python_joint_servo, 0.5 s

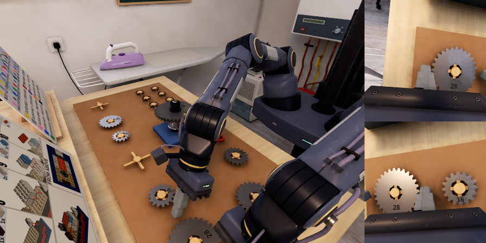R joints -18 78 10 33 -36 54 33, 736 45 41, 40 13 -91, 0 -99 -14, 0. L joints -1 61 -5 51 -10 44 3, 737 195 40, 40 -13 -91, 0 -99 14, 0. Torso joints 508. Base. Camera 882 279 482, -46 -68 -56, -83 56 0
right.servo_j([-0.307, 1.361, 0.182, 0.582, -0.626, 0.936, 0.580])
right.gripper.move(0.000)
left.servo_j([-0.021, 1.072, -0.080, 0.897, -0.180, 0.759, 0.056])
left.gripper.move(0.000)
torso.move(0.508)
base.move(0.000, 0.000, 0.000)

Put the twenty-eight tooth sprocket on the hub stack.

right.servo_j([-0.321, 1.400, 0.178, 0.541, -0.624, 0.938, 0.585])
left.servo_j([-0.036, 1.088, -0.086, 0.911, -0.182, 0.725, 0.076])
